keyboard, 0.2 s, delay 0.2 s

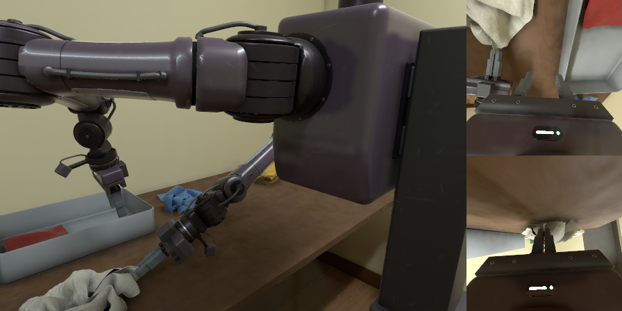R -204 432 617, -74 56 -37, 45 0 -89, 2. L -289 324 720, 12 98 18, -61 -7 79, 49. Base. Camera 1271, 0 25 97, 100 -2 0

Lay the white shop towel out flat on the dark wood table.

R> d1 r35 w2 x2
